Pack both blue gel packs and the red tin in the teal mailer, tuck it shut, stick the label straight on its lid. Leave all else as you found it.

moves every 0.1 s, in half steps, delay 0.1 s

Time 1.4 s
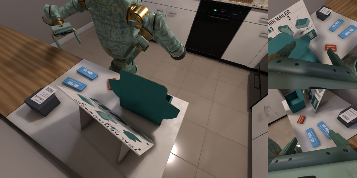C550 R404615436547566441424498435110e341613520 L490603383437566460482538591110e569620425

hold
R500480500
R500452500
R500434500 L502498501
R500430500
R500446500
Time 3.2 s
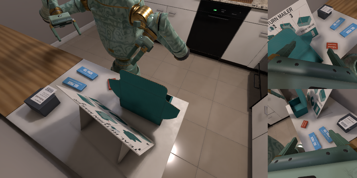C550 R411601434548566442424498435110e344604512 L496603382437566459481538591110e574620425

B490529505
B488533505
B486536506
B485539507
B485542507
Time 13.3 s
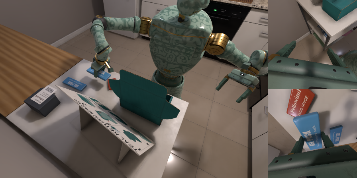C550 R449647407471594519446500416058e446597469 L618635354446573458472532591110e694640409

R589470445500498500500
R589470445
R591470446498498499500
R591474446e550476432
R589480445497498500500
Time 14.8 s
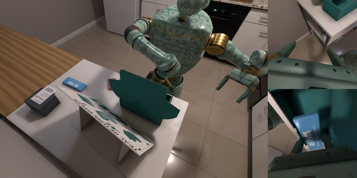C550 R522638365471594517451501413058e499588418 L618635354446573458472532591110e694640409

hold
R497498500
hold
R500504500
R497536497
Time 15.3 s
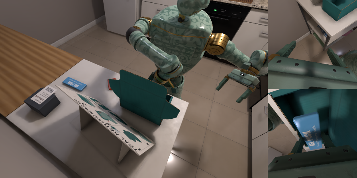C550 R523639364471594516451500413058e501589417 L618635354446573458472532591110e694640409

R494570495
R494582495500498500500
R498574496500498500500
R500564497
R498554499
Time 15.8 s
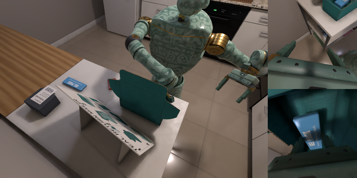C550 R522656363471594517451500413058e500599416 L618635354446573458472532591110e694640409

R498536499
R500518500500500500517
R502506501
hold
hold
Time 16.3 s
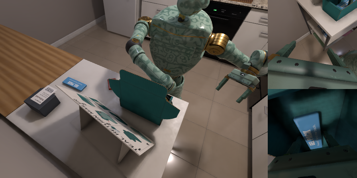C550 R521663362470594517451500413075e500605415 L618635354446573458472532591110e694640409

hold
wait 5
R500452503
R499408504500500500512e498446506
R493390518
R484404534
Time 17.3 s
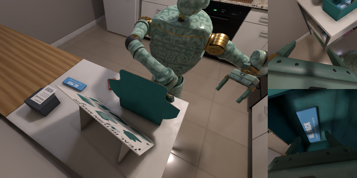C550 R521651363470594516452500413087e500599416 L618635354446573458472532591110e694640409

R465436559
R448468582503500500500
R435488592
R429496592e401500563
R424500588503500500500
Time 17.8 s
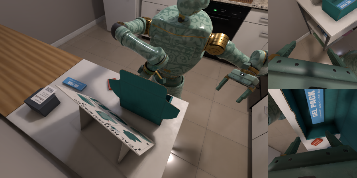C550 R509639381470594516452499412087e481588426 L618635354446573458472532591110e694641410

R420502581
R414502576
R410504571504500501500
R404504563
R401504554e448502585
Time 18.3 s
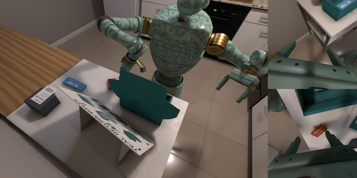C550 R486640400469594516453500412087e459588446 L618635354446573458472532591110e694641410

R396504545502498501500e456510579
R392504537e466506574
R388504526
R386504516502500501500
R384506506503500503500
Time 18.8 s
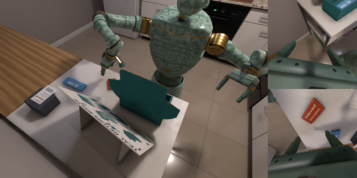C550 R458641409469594516454500411087e448589466 L618635354446573458472532591110e694640409

R385506499
R387504490500498503500
R388502483500498503500
R389504476
R390506472502498504500
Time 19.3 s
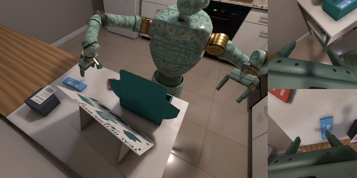C550 R428642405469593517454501411087e447590469 L618635354446573458472532591110e694640410

R394516467
R405524469
R440520480
R477508493499500504500
hold
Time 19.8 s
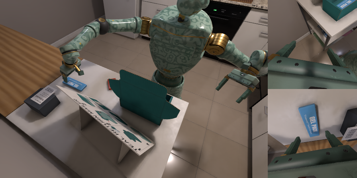C550 R406646398468593518455501411087e451595456 L618635354446573458472532591110e694640409

hold
R501544498
R503584497
R500590500
R497568503
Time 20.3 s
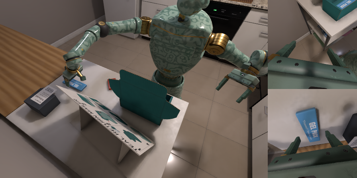C550 R407658397467593518455501411087e451600456 L618635354446573458472532591110e694640410

R499538504
hold
hold
R500498500500500500460
R500498500500500500460
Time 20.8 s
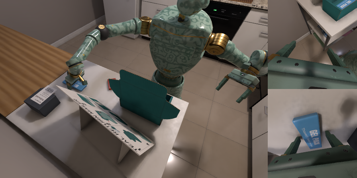C550 R406665398467593517454500411087e450605456 L618635354446573458472532591110e694640409

R500498500500500500460
R502498501500500500460
R502498501500500500490
R502498501500500500490
R499498502500500500490
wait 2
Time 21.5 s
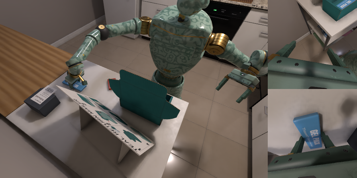C550 R406665398467593517454501411058e450605455 L618635354446573458472532591110e694640409

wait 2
R522464508
R547434519500502500500e485460539
R575436530500502497500e482464555
R593462535e483476557
R605476535e488478548
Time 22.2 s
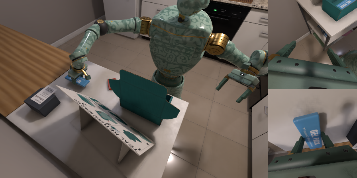C550 R415655401467593517454500411058e448599463 L618635354446573458472532591110e694640409

R609476530
R611474524501502498500
R611474518
R610474510
R611472503498502499500
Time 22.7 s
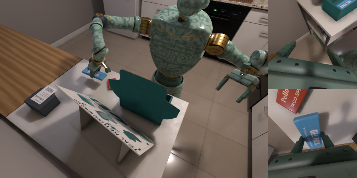C550 R443649409467593518454501411058e446594471 L618635354446573458472532591110e694640409

R613472494
R612472486
R610472476
R607472468
R603476457500502500500
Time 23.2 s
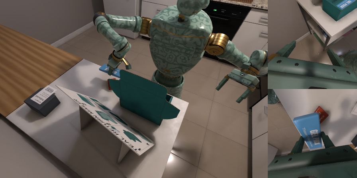C550 R472642407467593518453500412058e451588460 L618635354446573458472532591110e694640409

R601480447e554496415
R598488441
R593492435
R588492428497500500500
R583494421
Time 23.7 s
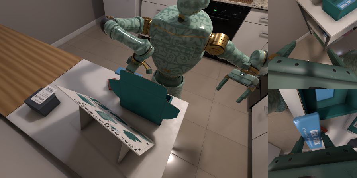C550 R498638394467593519452501412058e467586438 L618635354446573458472532591110e694640409

R577494416
R571496414
R567502413497500500500
R559508416
R537508448
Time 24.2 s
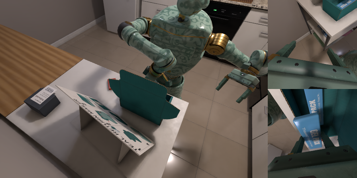C550 R518637372468593519451501413058e493586421 L618635354446573458472532591110e694640409

R514502480
hold
R500498500499500502500
hold
hold
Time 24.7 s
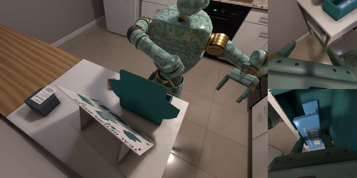C550 R523639366468593518452500412058e503588417 L618635354446573458472532591110e694640409

R495530496e495530493
R492562491
R493572489
R497560492
R498550496
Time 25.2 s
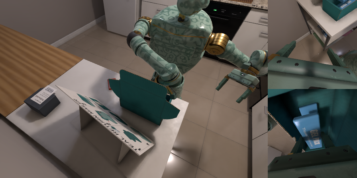C550 R522649364468593519451501413058e502596416 L618635354446573458472532591110e694640410

R498544499
R498532499
R499518502500500500517
R502506501
R502502501
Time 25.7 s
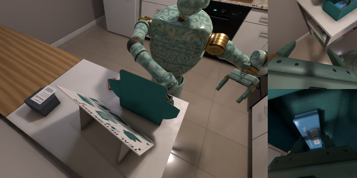C550 R521659363467593518451500413074e502602415 L618635354446573458472532591110e694640410

hold
hold
hold
R500456503
R502416507498502499510
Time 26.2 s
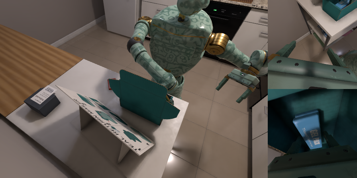C550 R522659363467593519451500413075e502603415 L618635354446573458472532591110e694640410

R506406526492510493500
R508424549486518488500
R503454574485524487500e402494540
R499482594483526486500e393520545
R494498603483526486500e395524555
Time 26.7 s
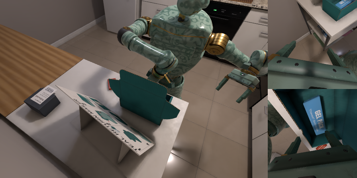C550 R522640375477596512440496420085e489592421 L618635354446573458472532591110e694640410

R487502605485526487500
R475504600486524485500
R462506594486524485500
R444506584486526485500
R430506572483526486500
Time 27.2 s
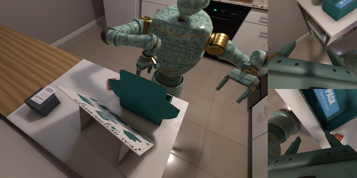C550 R515641400490600500423492437085e463601438 L618635354446573458472532591110e694640410

R415506553483524486500
R406506536485524487500
R399506516485526487500e456536613
R397506504485526487500e470532603
R396506490484524488500e481526587
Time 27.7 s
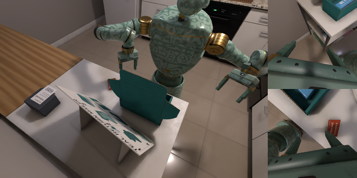C550 R490642409502599485410495457085e446611467 L618635354446573458472532591110e694640410

R398506481484524488500
R406516475485524490500
R416526472484522491500
R448520481488514495500
hold
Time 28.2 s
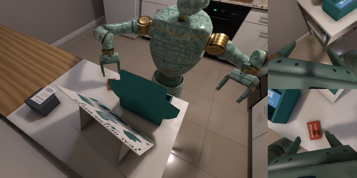C550 R466647403507595470403501477085e442617485 L618635354446573458472532591110e694640410

hold
hold
hold
hold
R503500500
hold
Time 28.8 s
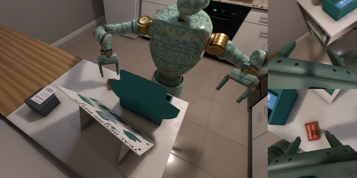C550 R465647403507595469402500478085e442618486 L618635354446573458472532591110e694640409

hold
hold
R504544498
R507584495502498501500
R505590494
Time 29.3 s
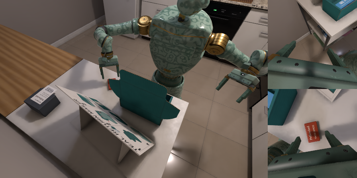C550 R466653402507595470403500478085e443619486 L618635354446573458472532591110e694640409

R504570495500500500500
R501540498
hold
hold
R499506502502500501460
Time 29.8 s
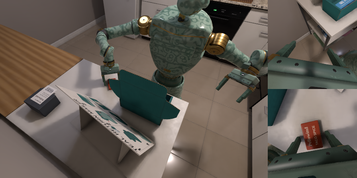C550 R466665401507595470403500478084e444626487 L618635354446573458472532591110e694640410

R499506502502500501460
R497506500500500500460
R496506499500500500490
R497506500502500501490
R499506502500500500490
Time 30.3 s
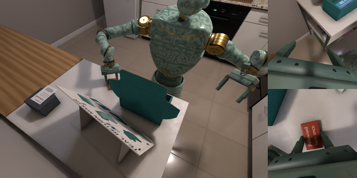C550 R467665401507595470403500477055e444626486 L618635354446573458472532591110e694640410

hold
hold
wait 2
R509462492500492500500
R524418484500484500500
R543402471500476500500
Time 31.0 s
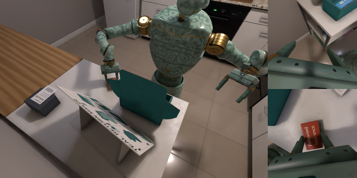C550 R468660400509595470404500474055e444625486 L618635354446573458472532591110e694640409

R558414463500468500500
R567430455500466500500
R576444452500466500500
R582462447500464500500
R588478444500464500500
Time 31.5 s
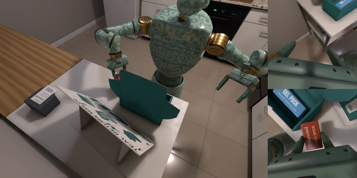C550 R485640390516595474415500447055e446615467 L618635354446573458472532591110e694640409

R589488442500466500500
R589492442498466499500
R589494445497466500500
R588496444497466500500
R584504445497468500500e560498427
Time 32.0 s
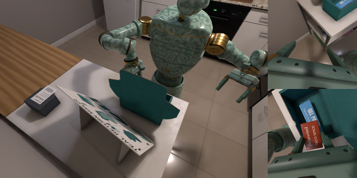C550 R509638375523595481437500422055e457611444 L618635354446573458472532591110e694640409

R576512452498470499500e558504439
R546510471498482499500e536504465
R516502490e512502489
Re500504500
hold
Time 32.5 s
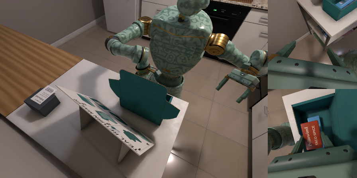C550 R522639367527595485451500413055e469610432 L618635354446573458472532591110e694640409

R498506499
R498534490
R497564482
R497574485
R499562492
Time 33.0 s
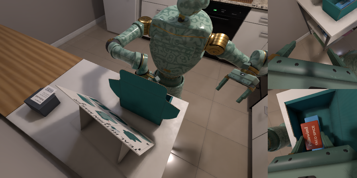C550 R522649364527595485451501413055e469614431 L618635354446573458472532591110e694640409

R498540499
R500520500499498502517
R500508500
R500504500500500500500
hold
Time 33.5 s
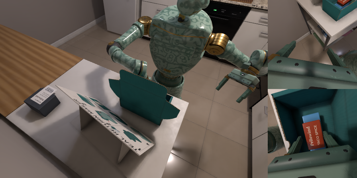C550 R522656363527595485452500413072e470620432 L618635354446573458472532591110e694640409

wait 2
R499458507 L464484487502510491460
R500420513502500501500 L430472477503516484460
R498432509 L446478483502512489460e490426428
R500474506500500500500 L483490496500504497464e486496470
Le483532486
